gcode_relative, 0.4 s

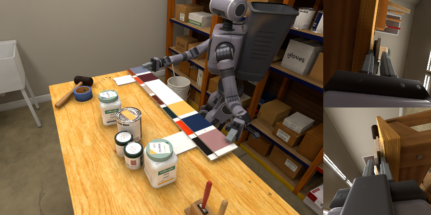R 584 188 971, 59 81 0, 0 0 -100, 20. L -23 792 971, 34 94 1, 1 -1 100, 21. Camera 88 1484 1588, 22 -79 -57, -96 -28 2

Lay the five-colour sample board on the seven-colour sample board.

T1 G91 G1 X-32.7 Y-32.1 Z5.8 A-0.1 B0.2 C0.2 S40.3
T2 G91 G1 X-31.9 Y-32.1 Z6.0 A-0.2 B-0.1 C-0.2 S44.8
